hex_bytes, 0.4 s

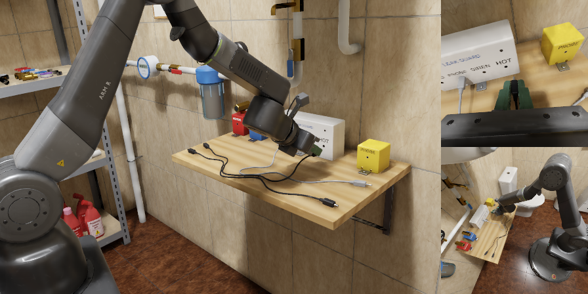R 215 394 929, 63 60 49, 56 9 -82, 12. Base. Camera 445, -3 37 93, 100 8 0

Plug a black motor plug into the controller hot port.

8887808B6913832747FFF800800800
